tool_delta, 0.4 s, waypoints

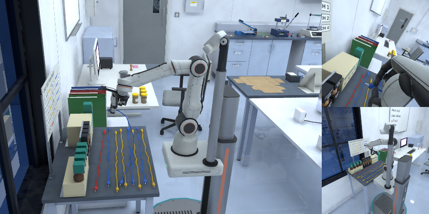R -266 817 1789, -25 96 9, -8 -11 99, 0, tips 25 53 154, 28 79 157, 9 64 89, -14 61 79, -31 60 72. Base. Camera 1109, 2 40 92, 100 -4 0

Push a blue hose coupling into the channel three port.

R500557544507499524500t502521488i502481488m500500500r500501499l501500500 B500500500
